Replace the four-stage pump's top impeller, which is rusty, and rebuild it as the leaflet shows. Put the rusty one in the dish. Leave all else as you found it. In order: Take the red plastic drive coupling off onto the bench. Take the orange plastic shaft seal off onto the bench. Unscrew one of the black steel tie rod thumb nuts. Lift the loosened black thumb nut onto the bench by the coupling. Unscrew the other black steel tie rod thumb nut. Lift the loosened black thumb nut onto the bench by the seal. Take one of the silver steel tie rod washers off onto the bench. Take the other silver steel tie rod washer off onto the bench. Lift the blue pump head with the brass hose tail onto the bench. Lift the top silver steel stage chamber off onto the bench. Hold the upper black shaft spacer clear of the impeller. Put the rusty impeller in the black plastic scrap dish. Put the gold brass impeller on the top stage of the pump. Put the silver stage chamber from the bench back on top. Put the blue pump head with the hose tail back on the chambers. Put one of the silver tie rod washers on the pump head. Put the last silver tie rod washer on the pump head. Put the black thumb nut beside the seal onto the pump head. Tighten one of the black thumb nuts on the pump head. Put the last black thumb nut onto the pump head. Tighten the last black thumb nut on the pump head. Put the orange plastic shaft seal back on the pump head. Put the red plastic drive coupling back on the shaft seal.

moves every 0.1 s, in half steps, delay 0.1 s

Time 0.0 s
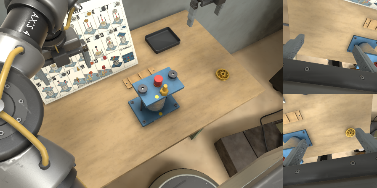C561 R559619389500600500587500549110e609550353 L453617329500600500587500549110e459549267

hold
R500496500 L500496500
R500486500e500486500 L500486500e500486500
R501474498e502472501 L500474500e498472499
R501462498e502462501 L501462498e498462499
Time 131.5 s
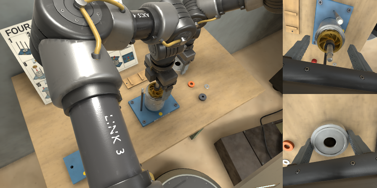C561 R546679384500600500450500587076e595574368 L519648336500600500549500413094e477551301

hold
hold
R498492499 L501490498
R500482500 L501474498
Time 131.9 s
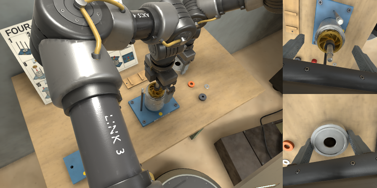C561 R546679384500600500450500587076e595574368 L519648336500600500549500413110e477551301

R498460499 L500450500
R501436496e511450505 L498426499
R498414492e512436503 L485432483
R493404485e513432502 L457468456
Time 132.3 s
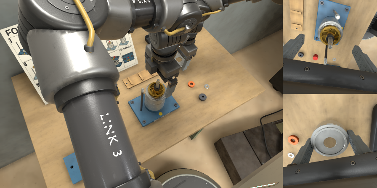C561 R546670383500600500450500587076e596568369 L518636336500600500549500413110e476544299

R487402477e505432496 L435502439
R482404470 L427524433
R476408461 L428534431e426516456
R474414453 L432534434e434512455
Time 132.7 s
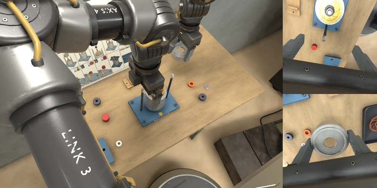C561 R543649378500600500450500587076e598554369 L505637324500600500549500413110e463541291

R471422444 L435534436e434518452
R466428436 L433534435e434524448
R459438428 L432538434e436524444
R454450422 L432540434
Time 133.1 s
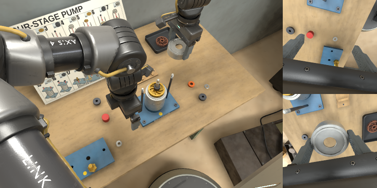C561 R537633366499600500450500587076e595543365 L491644310500600500549500413110e448545281

R452462418 L433538435
R453472417 L434538438
R456484419e448488469 L435538436
R460496424e448478462 L439536441
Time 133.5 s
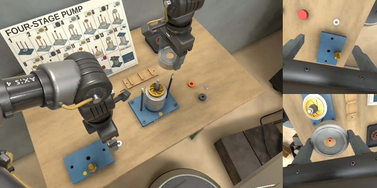C561 R526626349500600500450500587076e585538359 L476653296500600500549500413110e435552267

R465508437e453484466 L445532445
R474516453e464502478 L453528456
R486522471e476512489 L463522465
R495520489 L474518475e479526456
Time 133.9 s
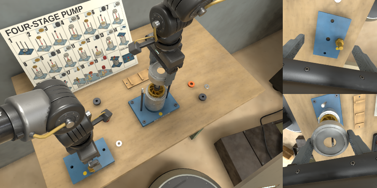C561 R519630336500600500450500587076e574537352 L464660284500600500549500413110e425558251

R500512500 L484510484e485528468
hold
hold
hold
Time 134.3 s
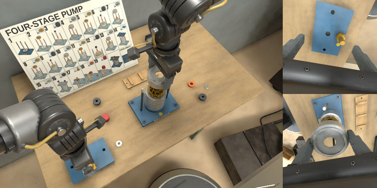C561 R519631336500600500450500587076e574538352 L461662282500600500549500413110e423562247

hold
hold
R500512500500502500500 L500512500
R500524500 L500528500
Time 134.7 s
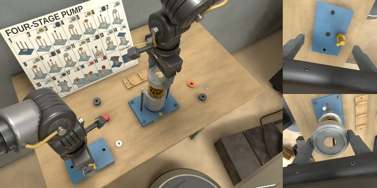C561 R519632336500600500450500587076e574538352 L462662283500600500549500413110e423562247

R500534500 L500546500
R501540503 L499558502
R502544501 L500558500
R500542500 L500552500
